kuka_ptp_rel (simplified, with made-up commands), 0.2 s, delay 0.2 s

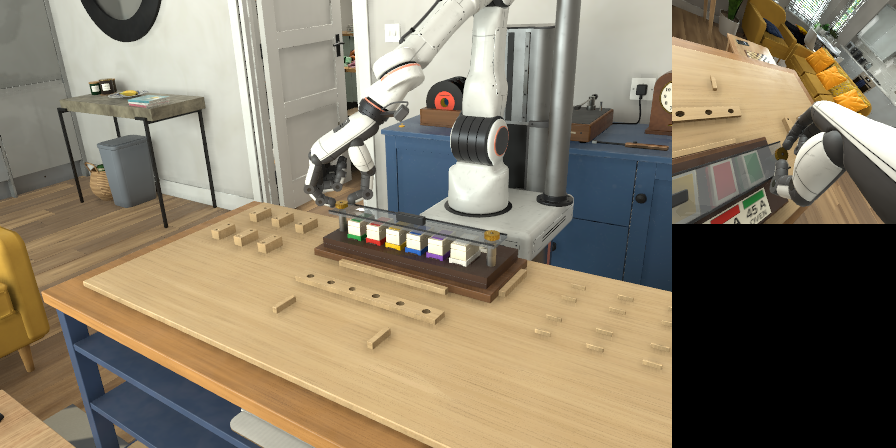R joints 2 -15 131 -52 51 56, 495 -100 942, -1 0 -100, 67 -74 -1, 10, tips 24 42 154, 25 87 157, 9 61 105, -14 57 94, -30 55 85. Torso joints 407. Base. Camera 1372 618 1358, -71 -60 -37, -62 78 -7

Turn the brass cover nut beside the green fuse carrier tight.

PTP_REL {A1 -2.49, A2 7.80, A3 -7.84, A4 -3.46, A5 17.98, A6 12.08}
GRIP(0.0)
SET_thumb({thumb_x 0.1, thumb_y 2.4, thumb_z -1.0})
SET_index({index_x 0.1, index_y -2.8, index_z -1.0})
SET_middle({middle_x 0.0, middle_y -0.2, middle_z -2.5})
SET_ring({ring_x 0.0, ring_y 0.0, ring_z -2.3})
SET_little({little_x 0.4, little_y 0.4, little_z -2.2})
